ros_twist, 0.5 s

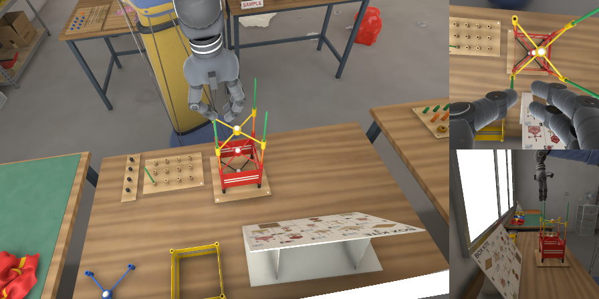R 762 -210 446, -3 8 -100, 42 91 6, 15, tips 0 -20 177, 15 18 178, -15 17 178. Base. Camera 1150 -404 869, -54 27 -80, 53 85 -7

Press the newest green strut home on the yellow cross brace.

twist: {linear: {x: -0.022, y: -0.030, z: 0.056}, angular: {x: 0.00, y: 0.00, z: 0.00}}
gripper: {position: 0.017}
thumb: {thumb_x: 0.000, thumb_y: 0.010, thumb_z: -0.006}
index: {index_x: 0.000, index_y: 0.000, index_z: 0.000}
middle: {middle_x: 0.000, middle_y: 0.000, middle_z: 0.000}
cmd_vel: {linear: {x: 0.000, y: 0.000}, angular: {z: -0.002}}
